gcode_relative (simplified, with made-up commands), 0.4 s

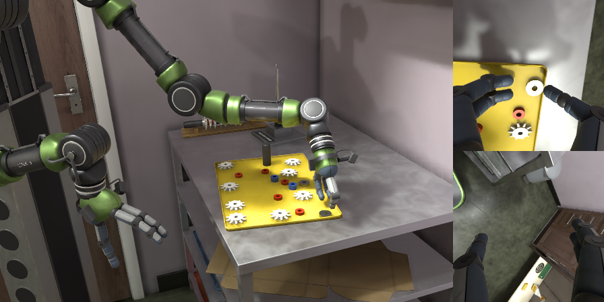R 304 -239 904, 57 -6 -82, 82 -7 57, 126, tips 0 -75 146, 12 74 147, -12 74 147. L 686 109 830, 10 -7 -99, 29 -95 9, 41, tips 0 30 130, 12 -29 130, -12 -29 130. Base. Camera 699 -939 1435, -24 89 -39, 97 22 -7

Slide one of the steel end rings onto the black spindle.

T2 G91 G1 X-3.0 Y-9.8 Z0.1 A-1.5 B1.4 C0.3 S41.0
